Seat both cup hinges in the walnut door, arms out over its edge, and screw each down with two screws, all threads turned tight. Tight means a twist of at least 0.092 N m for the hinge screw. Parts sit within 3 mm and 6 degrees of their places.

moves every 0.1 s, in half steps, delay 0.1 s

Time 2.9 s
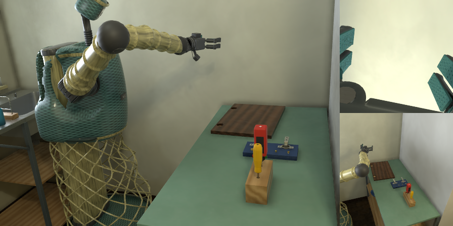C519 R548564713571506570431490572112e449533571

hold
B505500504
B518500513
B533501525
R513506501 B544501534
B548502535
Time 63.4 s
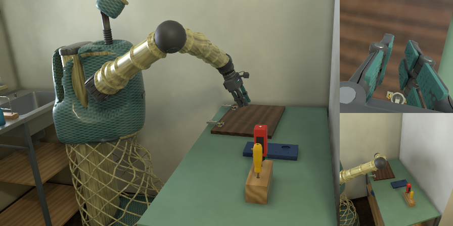C519 R581636667542591503454524415020e494539572

R498506376480480503500e439510442
R498510376480482508500e445514447
R498512376482482515500e452516455
R496516377484482521500e458518460
R496524380490484524500e463528460
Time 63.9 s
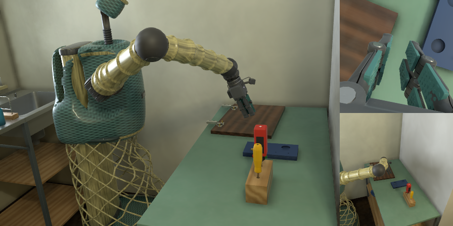C519 R580639634535594496470507405023e479543557

R498532381496486524500e468538462
R496542388499486521500
R496552402500488514500
R499552431500492508500
R499548462
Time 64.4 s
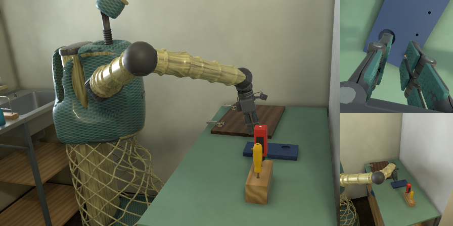C519 R579648607519598497481501402023e472552549

R500532486
hold
hold
hold
hold
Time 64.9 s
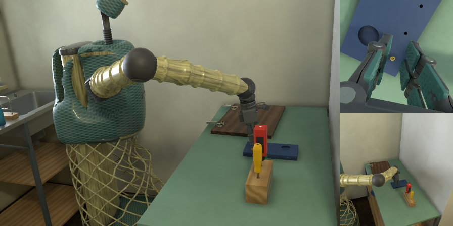C519 R579655601517598497483500402023e472556547

hold
hold
R500498503
hold
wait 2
R499516501500500500496
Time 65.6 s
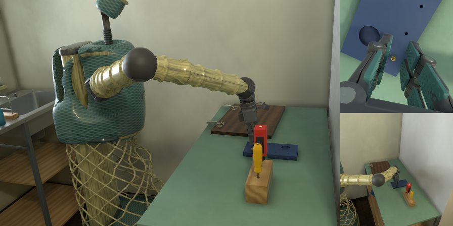C519 R579655601517598497482500402023e472555547

R499532501
R500534500
R500524500
R497514500
R499508501
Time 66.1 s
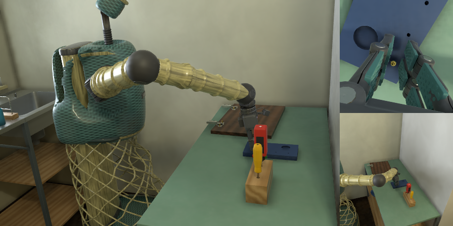C519 R579662601517598497482500402019e474558548

R500504500
hold
R500500500500498500489
hold
hold
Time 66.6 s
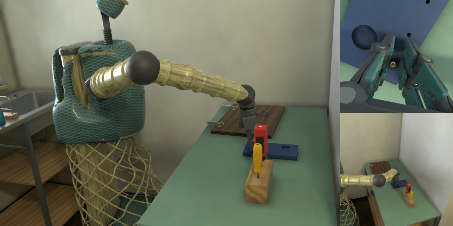C519 R579663601517598497483500401008e474558547

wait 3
R500488503
R500476503
R500462508
R500452520499500499500
R504442550497498494500
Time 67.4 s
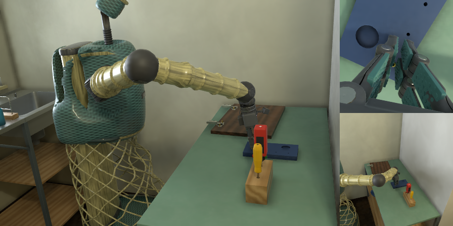C519 R579658602517598497483500401008e473556548

R507438578496496490500
R508446599496496484500
R510456612497496480500
R510466617499494479500e538470538
R510472620500494480500e544474541
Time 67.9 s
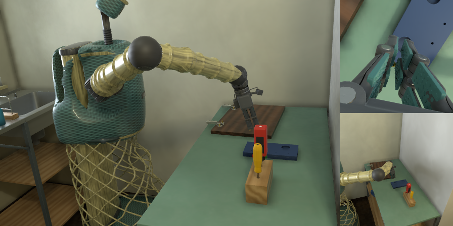C519 R581643626530595495486499401008e480545557

R508480622503494483500
R510482623506492486500
R510486623507492493500
R508490624507492499500
R507496623507492499500e561496564
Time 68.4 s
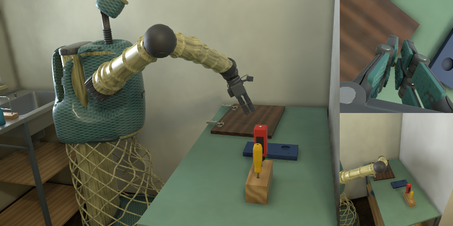C519 R583638655542591499492503400008e491539569

R507496623507492499500e559500565
R508498622507492501500e559500571
R508500622507490501500e559500577
R507504623506490500500e558504578
R508506622504492501500
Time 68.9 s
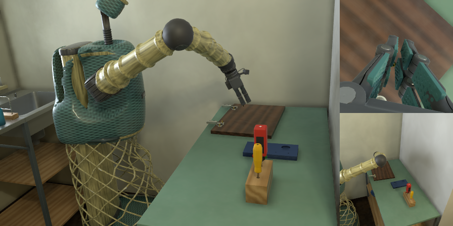C519 R585638688541591507499508400008e508538588

R508512622503494508500
R508514622500494514500
R507518620494494517500
R507522620491494520500
R505530619490496518500
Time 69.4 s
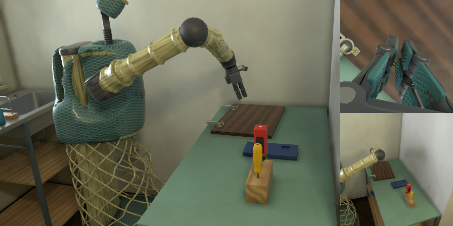C519 R587642724530595508505507400008e527542622

R505538613489496517500
R504548600491496511500
R504552583496498507500
R501550552499500504500
R501540524
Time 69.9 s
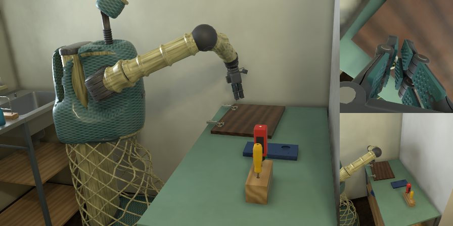C519 R589652749518598501507500400008e535552645

R501522507
hold
hold
hold
hold
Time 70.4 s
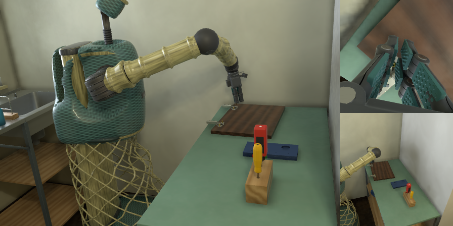C519 R589658752517599501507500400008e537556649

hold
R500500497
hold
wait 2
R497508500
R497514500
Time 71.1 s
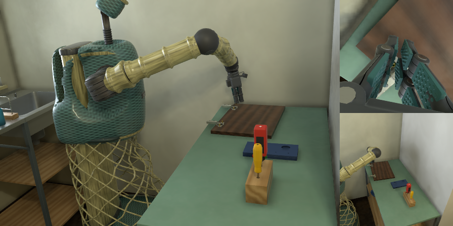C519 R589658752517599501507500400008e537556649

R499514501
R500510500
R500508500
R500506500
R500506500
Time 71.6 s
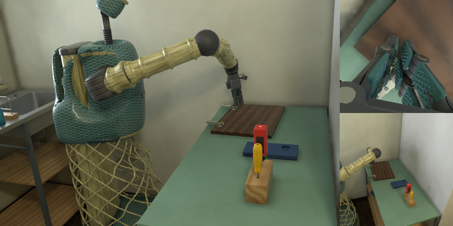C519 R589661752517599501507500400008e537557649

R500504500
R500504500
R500504500
hold
R500504500
hold
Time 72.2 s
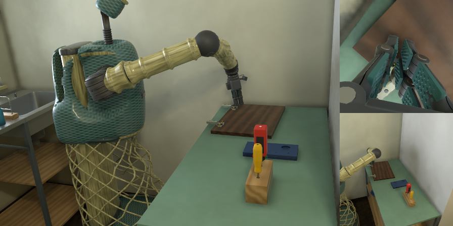C519 R589662752517599501507500400008e538558649

hold
R500502500499500499507
hold
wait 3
R500496500
R500482500
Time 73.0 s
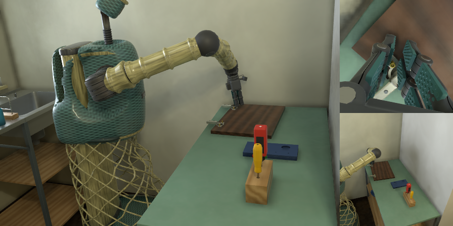C519 R589662752518598501507500400016e537558650

R499462499
R499438493501500499500
R499414482504502499500
R497400460506504497500
R495400438507504493500
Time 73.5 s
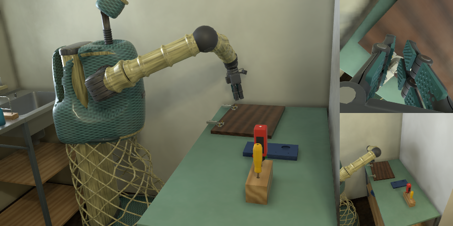C519 R588647749519598503506501400015e533548642

R495406421509504489505
R495416409510506487500
R493426400509506486514e442448391
R492436392509506486500e437454391
R490442388506506486511e434464391
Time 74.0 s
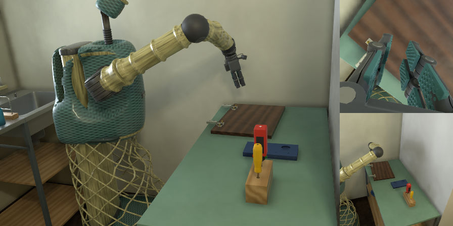C519 R587626729529595509503508400031e523536620

R490450385504508487500
R492456384501508490511
R492460381499508493500
R492464381496510496511
R492468378494510497500
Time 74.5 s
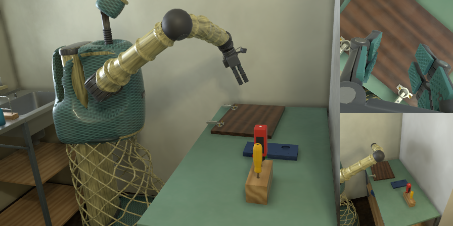C519 R584612698540591510497512401052e504529591

R489472378494510500507
R490474377493510501500
R490476377493510501500
R490478377493510501500
R489482376493510501500
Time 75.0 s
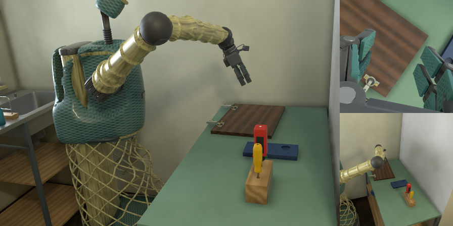C519 R581604662542591502487508401069e481530567

R491484374493510501500
R491486374493510501500e435526443
R492488376493510501500
R491490374493510504500
R491490374494510508500
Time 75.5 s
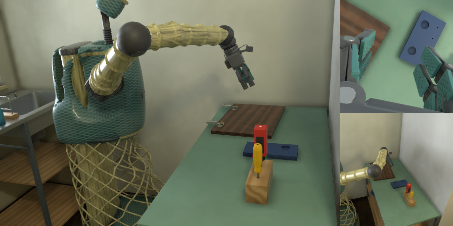C519 R579601631541591495480503402069e467535554

R489492376497510511500
R489496376497510514500
R489498376499510518500
R491500374500508520500
R489502376503508520500
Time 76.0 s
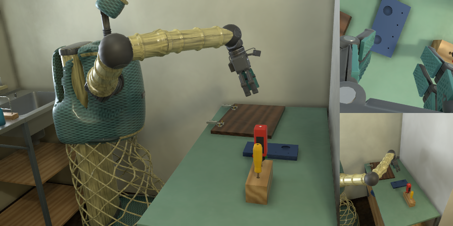C519 R575599594529595490471499404069e452544543

R489504376506506520500
R489506376507506518500e485532482
R490510377506506517500
R490518380504506513500
R490522388501504507500
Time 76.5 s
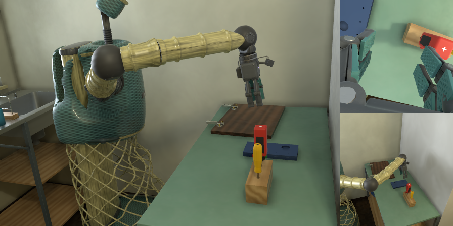C519 R572601564514599495467500406069e448550539

R492526412501502504500
R495528443
R499522473
R500510492
hold
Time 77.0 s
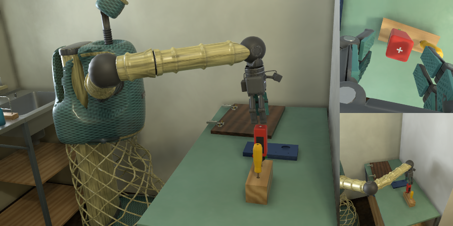C519 R570608544510600497465501406069e445556537

R500498503
hold
hold
hold
R500496506
hold
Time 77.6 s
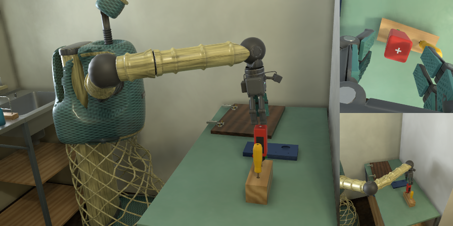C519 R570608543510599497465500406069e445556537

hold
hold
R500510497500502500489
R497522494
R497528494499502499500
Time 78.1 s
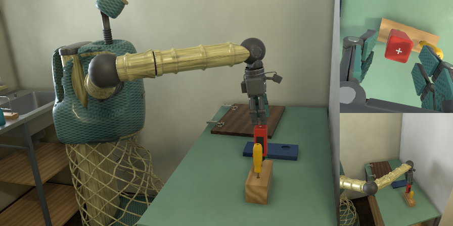C519 R570610543510599496464500407058e445556537

R499530496
R500542500
R500556503
R500558503
R499548501501500499500
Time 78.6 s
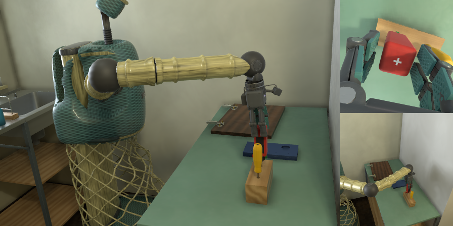C519 R570623543510599496463500407058e445560535

R499532501
R500520503
R500510503
R499504501
R499500501
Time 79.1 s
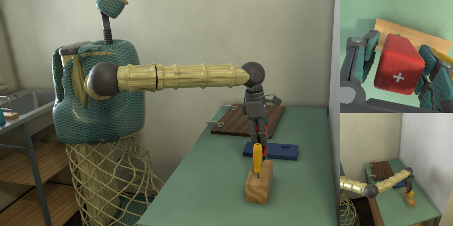C519 R570628543511599496463501407058e445562534

R500500503500500500460
R500500503500500500460
R501498501500500500460
R500498500500500500490
R499498501500500500490
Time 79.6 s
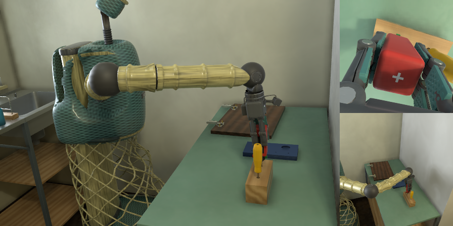C519 R570629543511599497464501407041e445562534

R499498501499500501490
hold
hold
hold
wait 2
R499476501
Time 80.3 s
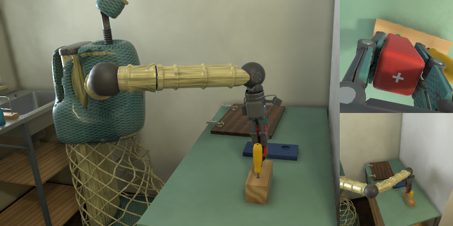C519 R570629543511599497464501407041e445562534

R499450501
R500430503
R500420503
R499420504
R497422511499500499500
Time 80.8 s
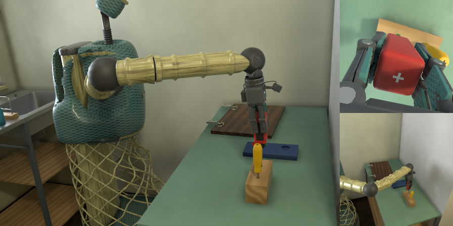C519 R570614542510599496463500407041e445558536

R494426542497498494500
R491426576493496490500
R488438605489494486500
R487454620487494484500
R485468624489494483500
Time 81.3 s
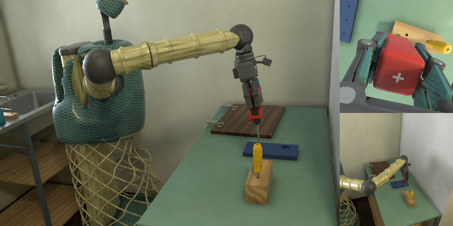C519 R568597560519598490466497406041e441551537

R484476623490492482500
R483484624496490484500e503486506
R481486629499490490500
R484492631501490496500
R485496630504490499500
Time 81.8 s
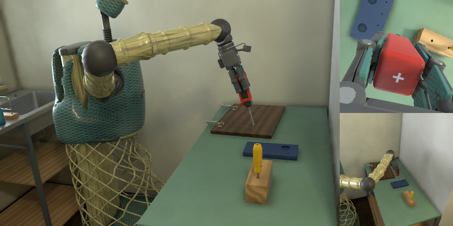C519 R563592593533593486473495404041e441546539

R484500629506490500500
R483504627506490500500
R481506629507488501500
R483510630507488501500
R484514629506490506500
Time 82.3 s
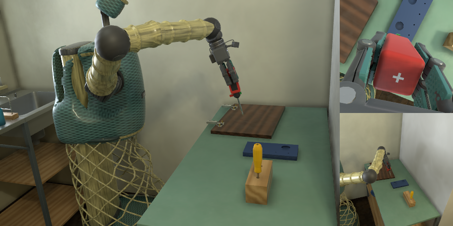C519 R558594630534594493483499401041e454533550

R483520627507490510500e569470550
R483526627507490516500e579476557
R484532623506492520500
R484542620503492523500
R484552615503494523500
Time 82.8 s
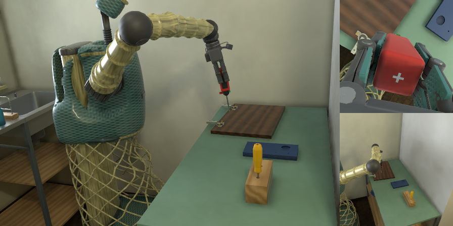C519 R554600660522598499490501400041e470527562

R486566599501494518500
R490572578500496511500
R493564547500498506500
R497548523
R499524507
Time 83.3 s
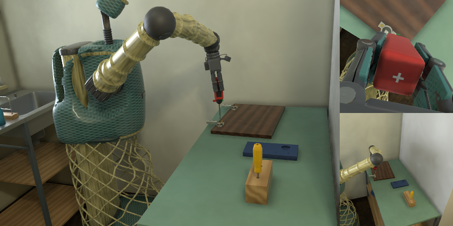C519 R551617680511599499494499400041e491526579

R500508500501500501500
R500498500
hold
hold
R500500500
R499502499
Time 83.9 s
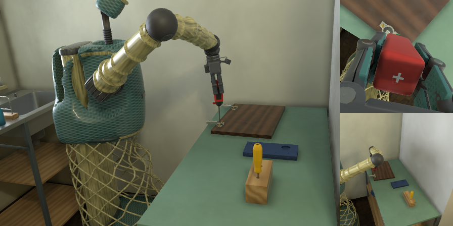C519 R551619680510599499494500400041e492527579

R496502499
R496502499
R499504499
R500508500
R500510500
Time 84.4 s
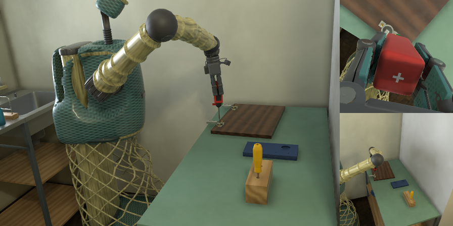C519 R551621680510599499494500400041e493528579

R499508501
R499508501
R499510501
R499512501
R500516500
